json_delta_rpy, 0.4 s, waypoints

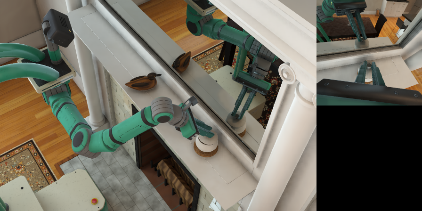R 411 -677 108, 65 -24 -72, -35 -94 1, 19. Camera -267 -1313 1421, 35 51 -78, 82 -57 0

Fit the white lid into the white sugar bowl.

{"arm": {"position": {"x": -6.0, "y": 2.1, "z": -5.0}, "rotation": {"roll": -2.0, "pitch": -6.8, "yaw": 0.0}, "grip": 0.00}}
